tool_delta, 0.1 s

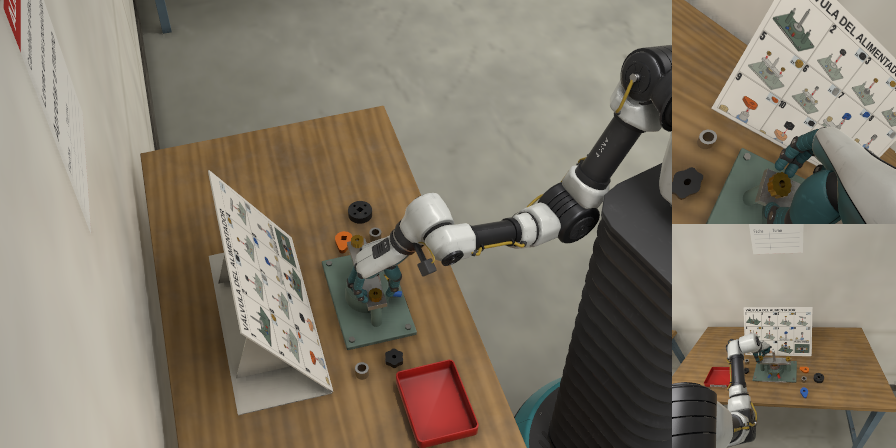R 5 1450 1109, 0 100 -1, -100 0 -9, 36, tips 15 21 124, 24 72 125, 6 72 125, -10 40 66, -21 39 59. Base. Camera 1562, -4 74 67, 100 5 0

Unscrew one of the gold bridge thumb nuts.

R500501500499498556499t500500500i500500500m500500500r500500501l500500500 B500500500
